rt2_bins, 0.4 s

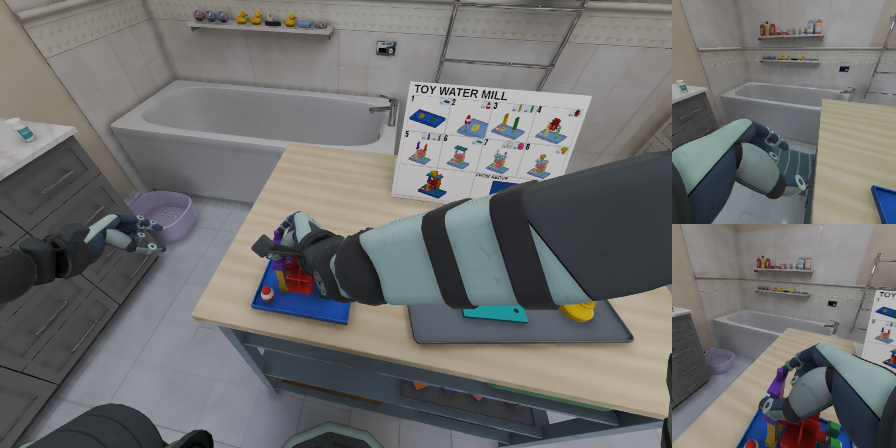R 401 181 168, 3 72 -69, 100 2 6, 24, tips 13 14 104, 13 64 105, 5 37 63, -9 34 55. L 378 407 151, 47 -57 -67, -77 -64 1, 26, tips 13 -12 105, 13 -66 105, 5 -36 62, -9 -34 55. Base. Head 12 48. Camera 129 19 549, 65 14 -74, 21 -98 0

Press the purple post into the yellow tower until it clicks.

0 124 129 128 128 128 128 180 128 128 128 127 129 128 128 128 128 128 128 128 128 128 128 128 128 128 173 128 128 128 128 128 128 128 128 128 128 128 128 128 128 128 128 128
